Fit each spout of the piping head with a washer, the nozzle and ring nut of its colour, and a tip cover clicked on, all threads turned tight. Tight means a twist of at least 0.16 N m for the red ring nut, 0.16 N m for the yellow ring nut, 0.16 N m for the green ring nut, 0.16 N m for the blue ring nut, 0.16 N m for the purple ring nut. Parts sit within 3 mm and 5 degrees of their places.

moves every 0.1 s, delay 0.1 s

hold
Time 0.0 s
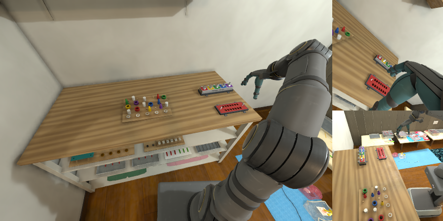C546 R592580359500600500498500600081t513490603i520589604m505590605e547549273

hold
Ri501500500
Rm501500500
Ri502500500m502500500
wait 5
R500503501
R500510501e500509500
R500519500e500518500
R500528500e500526500
R500532500e500529499
R500532501e500530500
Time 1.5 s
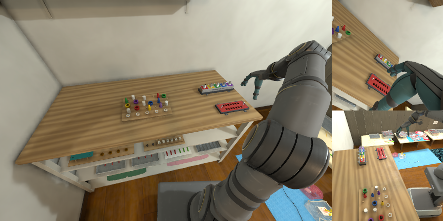C546 R596581360500600500498500600081t513490603i520589604m505590605e552549274

R500527501e500530501
R501518500e501523501
hold
hold
hold
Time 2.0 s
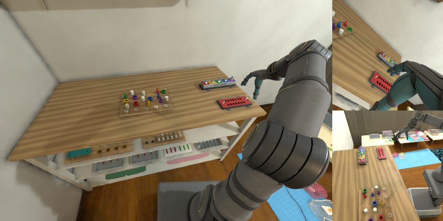C547 R592582358500600500498500600081t513490603i520589604m505590605e548551272

R500500501
hold
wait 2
B502496501
B507490503
B513481506
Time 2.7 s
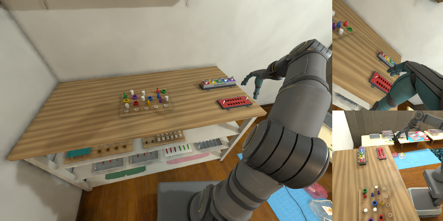C545 R592583361500600500498500600081t513490603i520589604m505590605e547552275

B518473508
B523465511
B528458513
B533452515
B536448516
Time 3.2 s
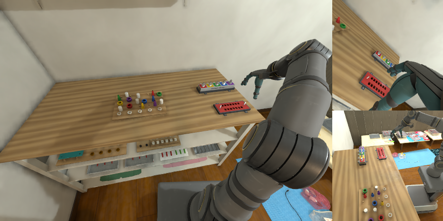C546 R594582364500600500496500600081t513490603i520589604m505590605e550551275

B539444517
B540441518
B542439518
B542439519
B541439519
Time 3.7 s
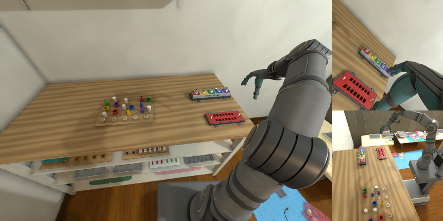C546 R590578365500600500497500600081t513490603i520589604m505590605e544547277

B540441518
B538444517
B535449515
B531455514
B526461512
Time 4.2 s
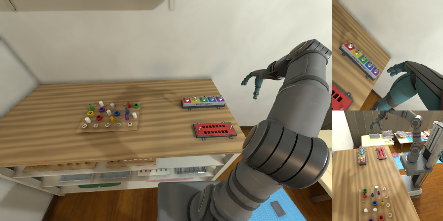C545 R594579363500600500497500600081t513490603i520589604m505590605e549548275

B521468510
B516475508
B511484505
B506492502
hold
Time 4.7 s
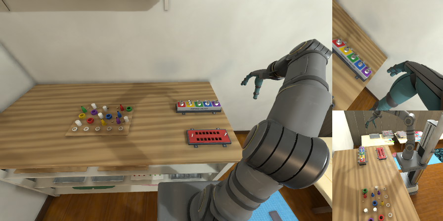C546 R592581359500600500498500600081t513490603i520589604m505590605e547550273

hold
hold
hold
R493502500500499500500
R484505500500497500500
R470509499500494500500
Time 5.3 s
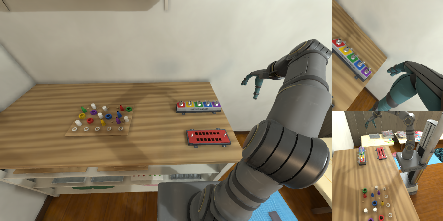C546 R591581359500600500498500600081t513490603i520589604m505590605e547550273

R459512498500492500500
R446516498500490500500
R437518497500488500500
R431521497500487500500
R428522496499486500500
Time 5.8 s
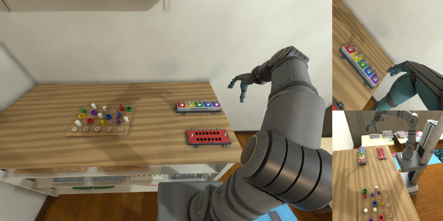C546 R576586358500600501488499599081t513490603i520589604m505590605e542548266

R428522496499486500500
R427522496499486500500
R427522496500486501500
R427522496500486501500t500502501i500495501m500497500
R427522496500486501500t500508501i500489501m500492500
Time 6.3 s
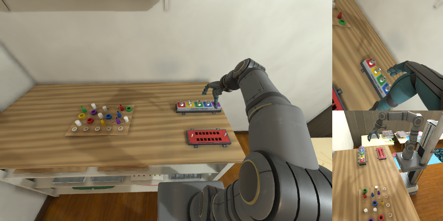C546 R548594357501600500470500595081t513490603i520589604m505590605e538548257

R427522497500486500500t500512501i500486501m500488500
R427522497500486500500t500512501i500488500m500488500
R427522496500486500500i500489500m500488500
R427522496500486501500t500506499i500489500m500488500
R427522496500486501500t500503498i500489500m500488500
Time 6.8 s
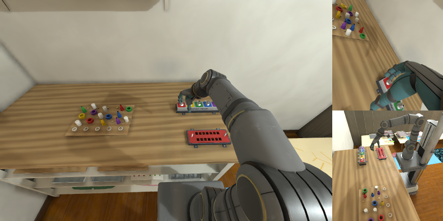C546 R520603356501600500453500588058t513503606i520572605m505575605e537548256

R427522496500486501500t500506499i500495500m500490500
R427522496500486500500t500510500i500496500m500495500
R427522496500486500500t500505500i500496499m500498499
R427521497500486501500t501524496i499487497m500489496
R427522497500486501500t500502500i501500500m500499500
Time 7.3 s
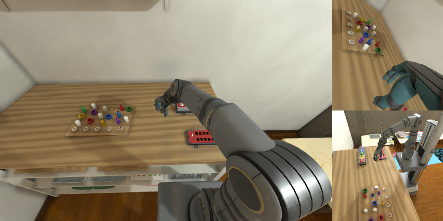C546 R492611354501600500438501578038t513512605i520562605m505563605e536548263

R427521497500486501500t500505499i500499500m500498500
R427522496500486501500t499494501i501507501m500505502
R427521496500486501500
R428521496500487501500
R431521496500487501500t500499500
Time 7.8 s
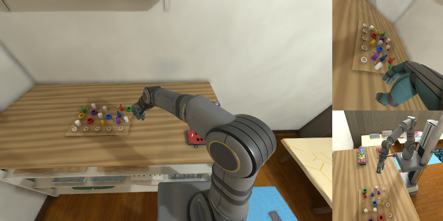C546 R464619353501600500424501565030t513518604i520561605m505561605e532551278

R438519497500489501500
R447516497500490500500
R460512498501492500500
R472509498501494500500
R484505499
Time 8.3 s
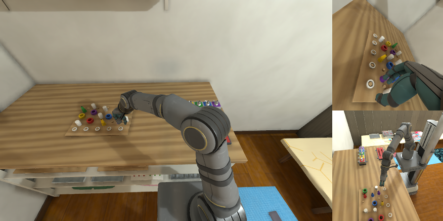C546 R441626352501600499415501553032t512517604i520562605m505562605e522558291

hold
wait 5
R502499501
hold
hold
hold
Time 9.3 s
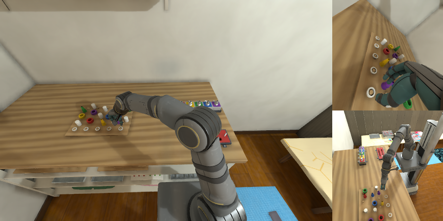C546 R437628352501600500414500551032t512517604i520562605m505562605e519560293

R501507500
R502516499
R502526499
R501530499
R501528499499500501500
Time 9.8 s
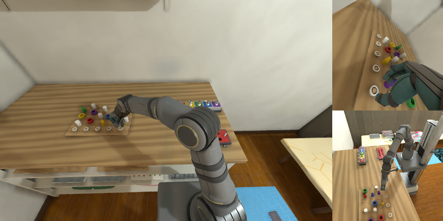C546 R437633351501600500414500551032t512517604i520562605m505562605e519561293

R501522500
R501516500
R501512500
hold
hold
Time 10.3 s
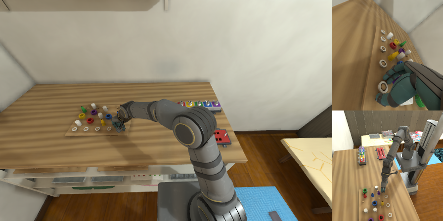C546 R437641351500600499414500551032t512517604i520562605m505562605e518563296

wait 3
R501498500
R501497500t500502500i500498500m500498500
Rt500505500i500496500m500495500
R501497501
Ri500496500m500495500
Rt500503500i500496500m500495500
